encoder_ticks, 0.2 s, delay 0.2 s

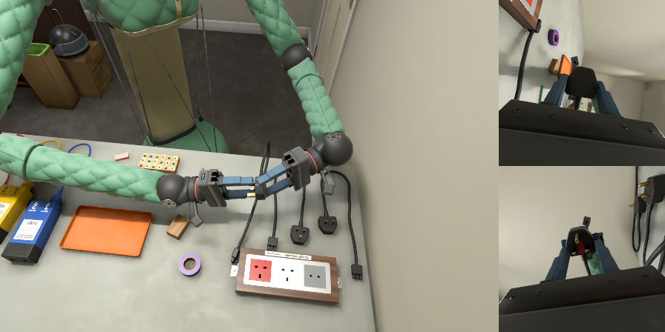R joints 47 46 -74 98 -125 -24 -86, 833 -95 158, 60 78 21, 12 17 -98, 46. L joints 41 16 -37 77 109 -69 12, 855 -70 166, -11 -98 -18, -12 -16 98, 49. Torso joints 758. Camera 1160 -330 802, -48 34 -81, 55 83 2
2583,2576,1205,3163,621,1773,1071,46,2512,2233,1626,2929,3286,1264,2186,49,758

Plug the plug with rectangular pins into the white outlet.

2575,2600,1202,3179,617,1760,1075,46,2512,2233,1626,2930,3286,1264,2187,39,758
